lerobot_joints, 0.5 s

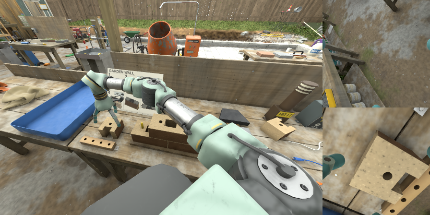R joints 87 5 -85 51 -132 112 53, 625 -34 905, 0 0 -100, -73 68 0, 131, tips 0 -56 148, 71 41 147, -71 41 147. L joints 119 -3 80 131 83 104 117, 374 571 1166, 67 47 -57, 37 -88 -29, 142, tips 0 82 146, 71 -41 147, -71 -41 147. Torso joints 329. Base. Head -33 41. Camera 97 -44 1371, 63 -41 -66, -55 -84 0
{"right_j1.pos": 87.1, "right_j2.pos": 4.6, "right_j3.pos": -84.7, "right_j4.pos": 51.2, "right_j5.pos": -132.2, "right_j6.pos": 112.1, "right_j7.pos": 52.9, "right_grip.pos": 92, "right_thumb_x.pos": 0.0, "right_thumb_y.pos": -56.3, "right_thumb_z.pos": 148.0, "right_index_x.pos": 71.0, "right_index_y.pos": 41.2, "right_index_z.pos": 146.6, "right_middle_x.pos": -70.8, "right_middle_y.pos": 41.0, "right_middle_z.pos": 146.6, "left_j1.pos": 119.5, "left_j2.pos": -3.5, "left_j3.pos": 79.6, "left_j4.pos": 130.9, "left_j5.pos": 82.7, "left_j6.pos": 104.0, "left_j7.pos": 117.0, "left_grip.pos": 100, "left_thumb_x.pos": 0.0, "left_thumb_y.pos": 81.9, "left_thumb_z.pos": 146.2, "left_index_x.pos": 71.2, "left_index_y.pos": -41.2, "left_index_z.pos": 146.7, "left_middle_x.pos": -70.8, "left_middle_y.pos": -40.8, "left_middle_z.pos": 146.6, "t1.pos": 328.9, "forward.pos": 0.0, "left.pos": 0.0, "turn_left.pos": 0.0, "pan.pos": -33.0, "tilt.pos": 41.2}

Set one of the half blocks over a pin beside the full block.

{"right_j1.pos": 82.4, "right_j2.pos": 4.0, "right_j3.pos": -84.8, "right_j4.pos": 49.4, "right_j5.pos": -133.0, "right_j6.pos": 107.2, "right_j7.pos": 53.6, "right_grip.pos": 87, "right_thumb_x.pos": 0.0, "right_thumb_y.pos": -47.0, "right_thumb_z.pos": 145.3, "right_index_x.pos": 70.7, "right_index_y.pos": 40.9, "right_index_z.pos": 146.7, "right_middle_x.pos": -71.5, "right_middle_y.pos": 40.8, "right_middle_z.pos": 146.7, "left_j1.pos": 119.5, "left_j2.pos": -3.5, "left_j3.pos": 79.6, "left_j4.pos": 130.9, "left_j5.pos": 82.7, "left_j6.pos": 104.0, "left_j7.pos": 117.0, "left_grip.pos": 100, "left_thumb_x.pos": 0.0, "left_thumb_y.pos": 82.7, "left_thumb_z.pos": 146.1, "left_index_x.pos": 70.5, "left_index_y.pos": -40.7, "left_index_z.pos": 146.6, "left_middle_x.pos": -70.7, "left_middle_y.pos": -40.7, "left_middle_z.pos": 146.7, "t1.pos": 328.9, "forward.pos": 0.1, "left.pos": 0.1, "turn_left.pos": 0.0, "pan.pos": -33.0, "tilt.pos": 41.2}
